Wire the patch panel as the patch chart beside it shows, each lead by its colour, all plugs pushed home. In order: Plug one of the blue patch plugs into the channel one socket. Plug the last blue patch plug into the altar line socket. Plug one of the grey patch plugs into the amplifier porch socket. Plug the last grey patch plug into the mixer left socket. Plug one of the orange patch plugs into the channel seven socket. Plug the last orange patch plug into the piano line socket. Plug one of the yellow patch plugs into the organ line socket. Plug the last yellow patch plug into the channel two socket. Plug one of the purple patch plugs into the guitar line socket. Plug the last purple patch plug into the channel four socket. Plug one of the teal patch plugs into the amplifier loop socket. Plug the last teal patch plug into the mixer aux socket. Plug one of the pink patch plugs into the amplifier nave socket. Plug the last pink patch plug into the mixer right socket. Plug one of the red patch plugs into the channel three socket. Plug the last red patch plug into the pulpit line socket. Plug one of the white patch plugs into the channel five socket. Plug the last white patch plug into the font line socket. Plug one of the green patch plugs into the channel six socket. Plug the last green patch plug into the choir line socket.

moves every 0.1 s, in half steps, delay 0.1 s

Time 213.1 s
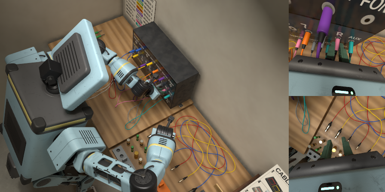C557 R540842404509593537597500477030e510760318 L543851479563568538551500414012e450793504

L500500500500500500500
hold
hold
hold
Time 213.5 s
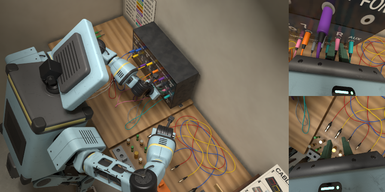C557 R540842404509593537597500477030e510760318 L543851479563568538551500414012e450793504

L500500500500500500517
hold
hold
hold
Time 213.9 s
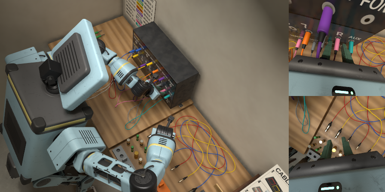C557 R540842404509593537597500477030e510760318 L543851479563568538552500414029e450793504

L496494499
L482478491500498500500
L462462483498496500500
L436456476495492507500e487466525
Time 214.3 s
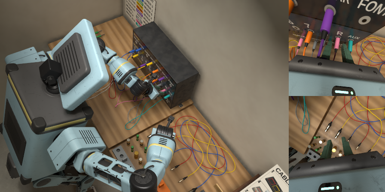C557 R540842404509593537597500477030e510760318 L540847477563568538552500415029e449792505

L413460475491490514500e485464527
L393470477486486521500e480472533
L382480479481484526500e477482537
L380484479479484529500e475488538
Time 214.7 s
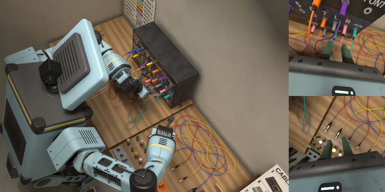C557 R540842404509593537597500477030e510760318 L517839472549579536560499420029e445784513

L379486486479484527500e473492536
L378486494480480524500e468496541
L377494508482476522500e460504547
L379502526484472520500e450510555
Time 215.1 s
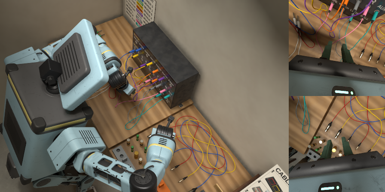C557 R540842404509593537597500477030e510760318 L495837470532590530569499428029e440783520

L385506546485468515500e437512560
L394514562488464511500e425516562
L403520575493462507500e417516562
L413526585497462505500e408516559
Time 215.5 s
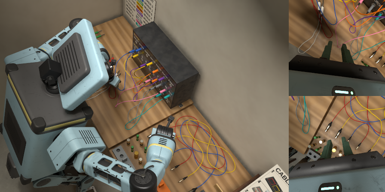C557 R540842404509593537597500477030e510759318 L469839483517595527586499449029e422786536

L423528593498460502500e399516555
L430528598502460500500e395514548
L433532601504462501500e395512537
L437532602506462501500e396510529
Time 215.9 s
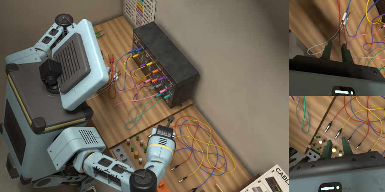C557 R540842404509593537597500477030e510760318 L453845504508595531597500476029e399789546

L439532604506462501500e398508521
L443534603508462500500e405506515
L450534606510462500500
L459534608515462501500
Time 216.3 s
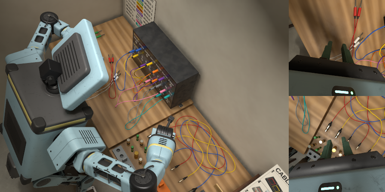C557 R540842404509593537597500477030e510760318 L443852523500593536600500501029e383791549

L477538609519466502500
L511542606526474505500
L540544596528482507500e555516497
L558542574524490505500
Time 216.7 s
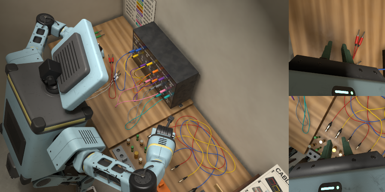C557 R540842404509593537597500477030e510760318 L441860547488587548597500524029e376794549

L565540558517496503500
L566542546
L565542540
L560536533e554514485
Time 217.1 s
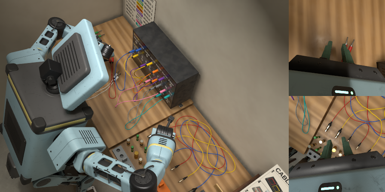C557 R540842404509593536597500477030e510760318 L454869559484582555596500528029e390798547

L545528521
L526512509502500498500
hold
hold
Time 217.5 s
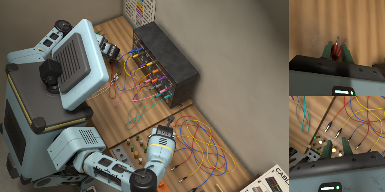C557 R540842404509593537597500477030e510759318 L461874563484581556596500528029e399801545

hold
hold
L497504517511504504497
L495508534524508507495
L493514534526510509500
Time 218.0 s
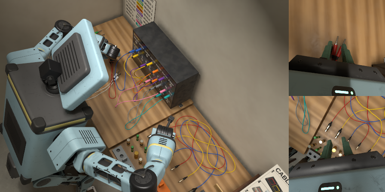C557 R540842404509593537597500477030e510759318 L461874565484580558596500527026e399801545

L493518528522508506500
L497524515513504504500
L498524502
L504516487
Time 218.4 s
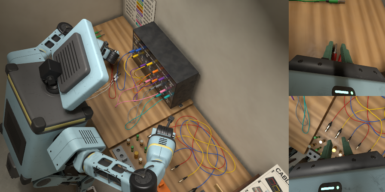C557 R540842404509593537597500477030e510759318 L460878571484569571598501522024e401804543

L505506474
L508500468
L507502466e515500495
L507502466e517498494
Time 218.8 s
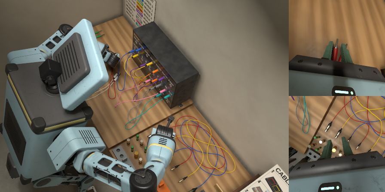C557 R540842404509593537597500477030e510759318 L461880566484569571598500522024e403806542

L508502468
L506504478
hold
hold
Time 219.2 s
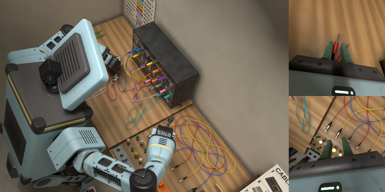C557 R540842404509593537597500477030e510760318 L462880560484568571597500522024e405806541

L500504498
hold
L500508498
L500514498
L499518496
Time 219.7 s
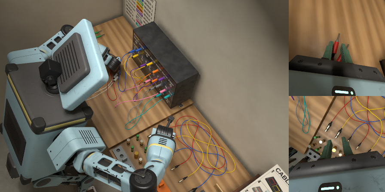C557 R540842404509593537597500477030e510760318 L462880560484568571597500522024e405806541

L502500498498502500500
hold
hold
hold
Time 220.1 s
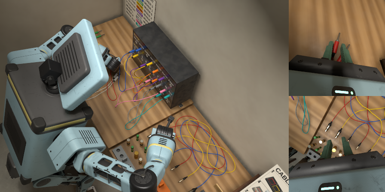C557 R540842404509593537597500477030e510760318 L462880560484568571598500522024e405806541

hold
hold
L500500500500500500476
hold
hold
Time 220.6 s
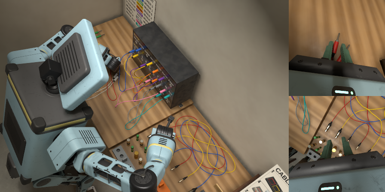C557 R540842404509593537597500477030e510760318 L462880560484568571598500522015e405806541

L500500500
hold
hold
L498478498
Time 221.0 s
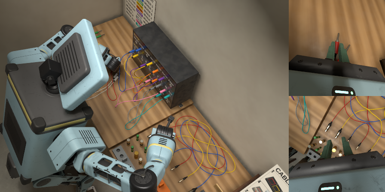C557 R540842404509593537597500477030e510760318 L462880560484568571598500522012e405806541

L493454495
L474442483
L453442471e461468520
L441442461498500502500e455468519
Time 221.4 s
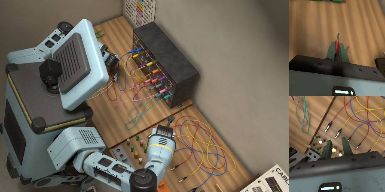C557 R540842404509593537597500477030e510760318 L458871558485569571598500521012e401803543

L438444455496502501500e450474516
L449452449492512500500e448476515
L462462442484522499500e447476513
L483472438480532500500e459482508
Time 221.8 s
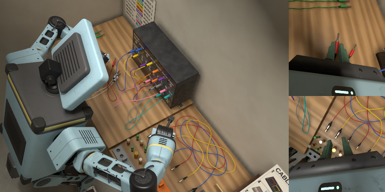C557 R540842404509593537597500477030e510759318 L446858546491573568599500512012e388795548

L504480438478540500500e471482506
L523482432478552502500e482482504
L534478426478560502500e488482502
L537478431482558504500e495484503
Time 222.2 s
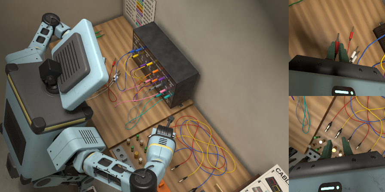C557 R540842404509593537597500477030e510759318 L449854531513583555597501475012e383791549

L537482440487552505500e506488501
L541480443489552504500e512486500
L552480443493556504500e518484500
L572480453503560495500e530488496
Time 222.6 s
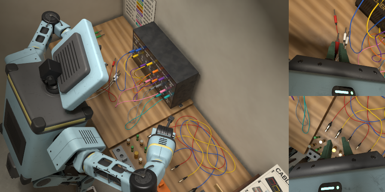C557 R540842404509593537597500477030e510759318 L458849518529587539579501439013e386788549

L592480471513556485500e536494495
L600488502522538475500e532506496
L600496531524522467500e525520493
L588502541519512472500e519518494
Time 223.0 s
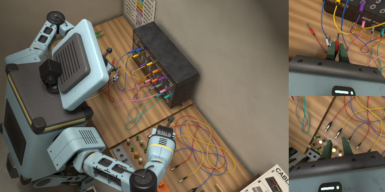C557 R540842404509593537597500477030e510760318 L479846517554575538557501418013e393789547

L574508542513506481500e521514494
L566508542506504491500e521508494
L561512541501504496500e521506494
L557510538e523502493
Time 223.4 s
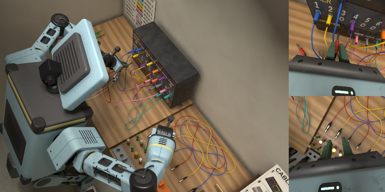C557 R540842404509593537597500477030e510759318 L492848525562568540554501416013e397791547

L547510531500502498500
L528504519
hold
hold
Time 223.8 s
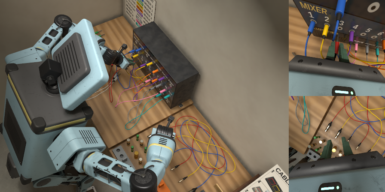C557 R540842404509593537597500477030e510759318 L501849530563567539553500415013e401792545

hold
hold
L500502502
hold
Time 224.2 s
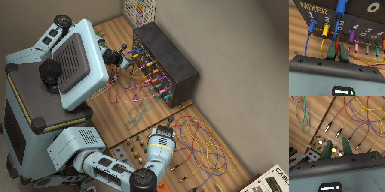C557 R540842404509593537597500477030e510759318 L501849530563567539553500415013e401792545

hold
hold
L507500503500500502500
L513502505498500502500
L518500509498500502500
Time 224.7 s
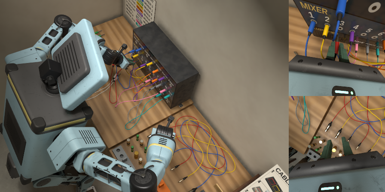C557 R540842404509593537597500477030e510759318 L501849531562568539553500415013e402792545

L518500511
L521500512
L521500514
L524500516
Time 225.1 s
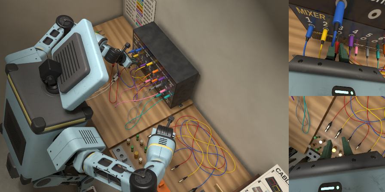C557 R540842404509593537597500477030e510759318 L505850533562569539553500415013e404792544

L524500518
L526500517e517494494
L526500519
L526498519
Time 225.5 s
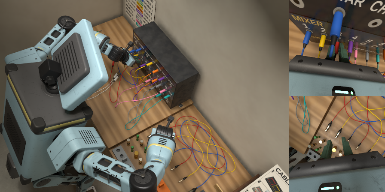C557 R540842404509593537597500477030e510760318 L509850535561570538552500415013e407791543

L524498520
hold
L513498512
L506498507
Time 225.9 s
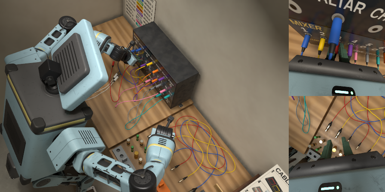C557 R540841404509593537597500477030e510760318 L511850536562569538553500415013e408791543

L501498504
L498500502
hold
hold
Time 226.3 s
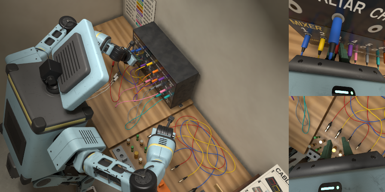C557 R540842404509593537597500477030e510760318 L511850536562568539553500415013e408792543

L500500502498500502517
hold
hold
hold
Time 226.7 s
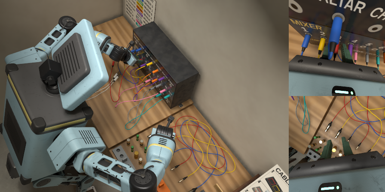C557 R540842404509593537597500477030e510760318 L511850536562568538553500415030e407792543

L493490497
L477472486500498502500
L454458475497496505500
L431450463492496510500e464462513
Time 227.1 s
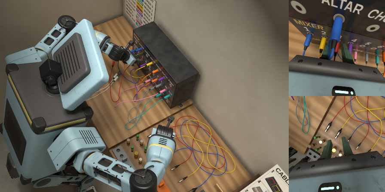C557 R540842404509593536597500477030e510760318 L509848535561569539553500415030e406791544

L412452457487494519500e462454512
L396466452482490530500e460460512
L388476451477488535500e461468510
L385482454475488536500e459474508
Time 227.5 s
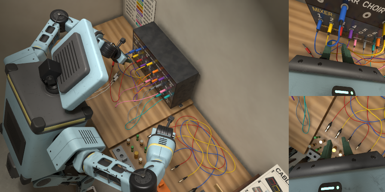C557 R540842404509593537597500477030e510760318 L488838525547581534558500419030e395781547

L383488465474482532500e453480508
L378504480476474531500
L388520502478468525500
L412536528485462515500
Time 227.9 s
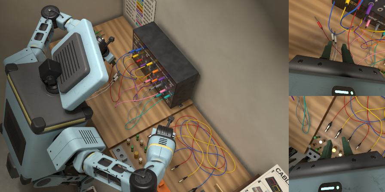C557 R540842404509593537597500477030e510759318 L463837519524594523570500428030e383780549

L436550548493460507500
L457556560500460502500
L484560573509462496500
L511562585521464492500e508518500
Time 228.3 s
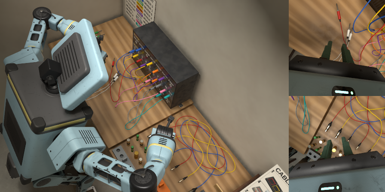C557 R540842404509593537597500477030e510759318 L451847530514596525587500451030e374785549

L542560587530472488500e539516500
L570550582536484487500
L575550567533492489500
L559556551525494491500
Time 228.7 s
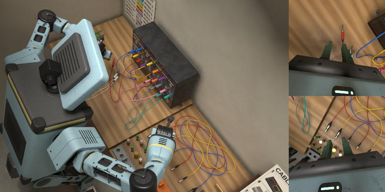C557 R540842404509593536597500477030e510760318 L462859548515587547595501468030e386790549

L538564537515494495500
L519564525505496497500e531528492
L507548513
L503520505
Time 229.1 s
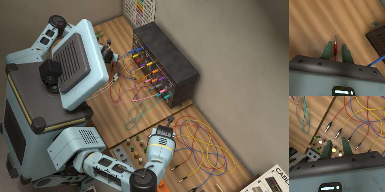C557 R540842404509593536597500477030e510760318 L468871555515582555596501472030e392795547

L502504500500500500500
hold
hold
L499506496500490500497
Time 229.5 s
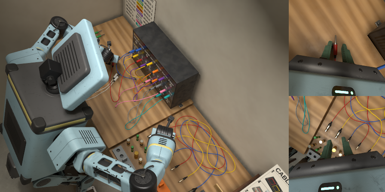C557 R540842404509593537597500477030e510760318 L469874556516582555596500472030e393796547

L496512491502480500494
L498514488502478500500
L498512490500478500500
L499508494500486500500
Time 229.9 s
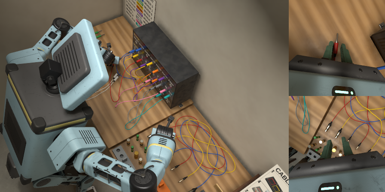C557 R540842404509593537597500477030e510760318 L468876554510582557599500483024e396799546

hold
hold
hold
hold
L500502500
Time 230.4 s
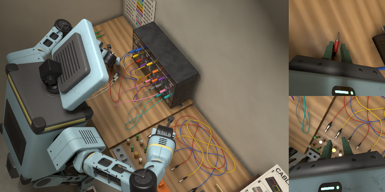C557 R540842404509593537597500477030e510760318 L468877553506582557599500489024e398800545

L500506500
L500510500
L500512502
L500512502
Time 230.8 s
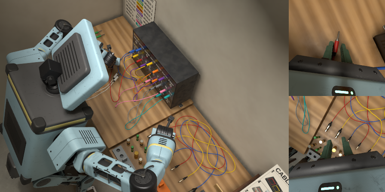C557 R540842404509593537597500477030e510760318 L468879553506582557599500489024e398800545

L500512500
L500512498
L498512500
L500512500
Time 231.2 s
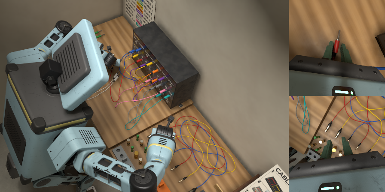C557 R540842404509593537597500477030e510760318 L468881553506582557599500489024e399802545

L500500500
hold
hold
hold
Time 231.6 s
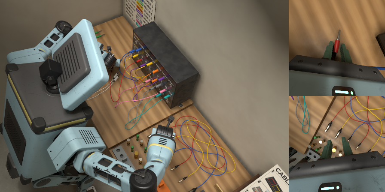C557 R540842404509593537597500477030e510760318 L468881553506582557599500489024e399802545

hold
hold
L500500502500500500476
hold
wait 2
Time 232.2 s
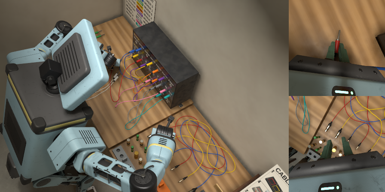C557 R540842404509593537597500477030e510760318 L468881554506582557599500489013e399802545

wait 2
L490476500500504500500
L482450500500508500500
L475426499500512498500
L472416493500518500500e444454517
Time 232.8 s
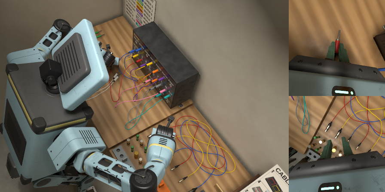C557 R540842404509593537597500477030e510760318 L466874554509582557599500485013e392797547

L478406482500530500500e440450514
L486402470500542500500e435456509
L496398460500552500500e436458505
L503400453498560500500e437456502
